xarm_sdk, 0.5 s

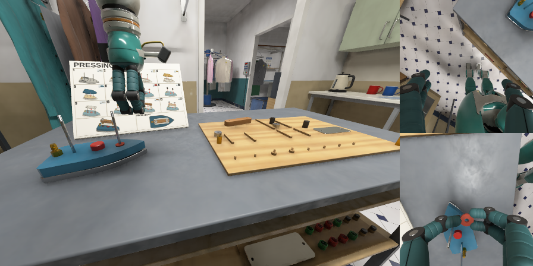R 456 -216 134, -3 2 -100, -75 66 4, 12, tips 0 -17 128, 12 13 130, -12 13 130. L 338 155 307, 0 0 -100, 0 -100 0, 126, tips 0 75 145, 12 -74 147, -12 -74 147. Base. Head -52 23. Camera 165 -72 210, 57 -72 -39, -78 -62 0
right.set_servo_cartesian([456.2, -216.0, 133.7, 177.6, -0.3, -131.3])
right.set_gripper_position(83)
right.move_thumb(0.0, -16.6, 128.4)
right.move_index(11.5, 12.8, 130.2)
right.move_middle(-11.5, 12.9, 130.4)
left.set_servo_cartesian([337.9, 155.2, 307.2, 179.8, 0.2, 0.0])
left.set_gripper_position(850)
left.move_thumb(0.0, 75.1, 145.4)
left.move_index(11.5, -74.0, 146.6)
left.move_middle(-11.5, -74.0, 146.6)
base.move(0.0, 0.0, 0.0)
head.move(-51.6, 23.0)

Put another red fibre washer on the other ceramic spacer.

right.set_servo_cartesian([544.6, -130.4, 144.0, 177.7, 0.2, -123.2])
right.set_gripper_position(0)
right.move_thumb(0.0, -14.2, 127.5)
right.move_index(11.5, 10.6, 129.4)
right.move_middle(-11.5, 10.7, 129.5)
left.set_servo_cartesian([338.0, 155.0, 307.5, 179.8, 0.1, 0.0])
base.move(-0.1, -0.1, 0.0)
head.move(-51.5, 22.9)
